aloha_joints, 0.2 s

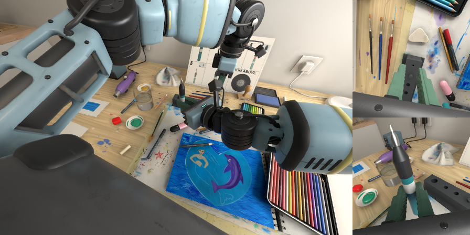R joints 133 17 -109 113 6 -32 -88, 512 148 121, 45 84 -31, 88 -46 4, 16. L joints 144 5 -111 55 -64 86 142, 644 52 130, 1 0 -100, -99 -11 -1, 20. Torso joints 264. Base. Head 26 51. Camera 225 34 409, 57 28 -77, 44 -90 0
[2.518, 0.085, -1.932, 0.953, -1.124, 1.496, 2.477, 0.19, 2.316, 0.290, -1.895, 1.967, 0.099, -0.555, -1.529, 0.15, 0.264, 0.000, 0.000, 0.000, 0.455, 0.885]

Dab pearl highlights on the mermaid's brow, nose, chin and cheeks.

[2.517, 0.086, -1.932, 0.954, -1.124, 1.496, 2.477, 0.19, 2.278, 0.180, -1.866, 1.845, 0.118, -0.709, -1.496, 0.00, 0.264, 0.000, 0.000, 0.000, 0.453, 0.884]
